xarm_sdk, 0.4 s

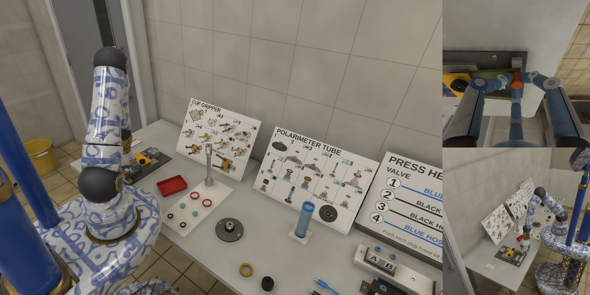R 297 310 855, 1 23 -97, -87 48 10, 15, tips 0 -15 145, 14 8 145, -14 7 145. Base. Camera -168 -576 1631, 66 49 -57, 61 -79 2
arm.set_servo_cartesian([297.1, 309.6, 855.2, 174.3, 11.8, -119.9])
arm.set_gripper_position(91)
arm.move_thumb(0.0, -15.2, 145.3)
arm.move_index(14.1, 7.7, 145.2)
arm.move_middle(-13.7, 7.4, 145.0)
base.move(0.0, 0.0, 0.0)

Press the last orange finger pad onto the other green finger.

arm.set_servo_cartesian([297.2, 309.8, 848.5, 174.3, 11.8, -119.9])
arm.set_gripper_position(0)
arm.move_thumb(1.0, 5.7, 132.6)
arm.move_index(-11.8, -8.4, 125.2)
arm.move_middle(9.9, -6.3, 129.7)
base.move(0.0, -0.2, 0.0)
